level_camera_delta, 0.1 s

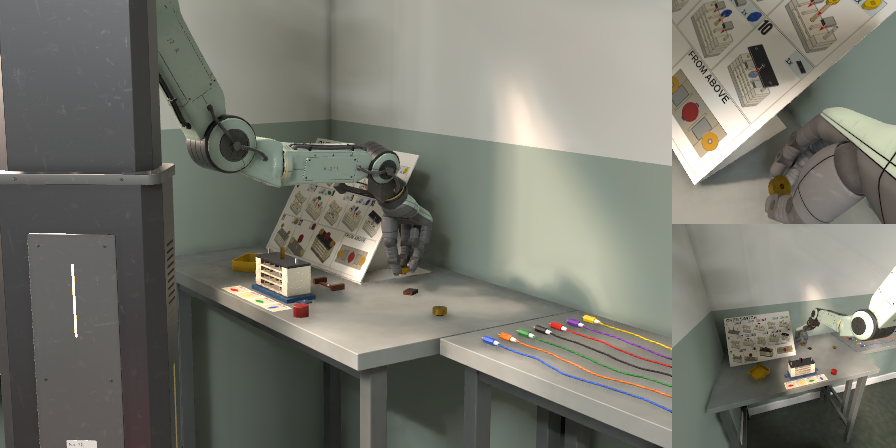R 137 497 2157, 1 100 0, 59 0 81, 19, tips 20 35 148, 31 73 150, 8 74 150, -13 51 67. Base. Camera 545, 0 19 98, 100 0 0

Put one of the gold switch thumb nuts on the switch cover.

R467488485500473501485t501510498i499497499m500494498r500501500 B500500500
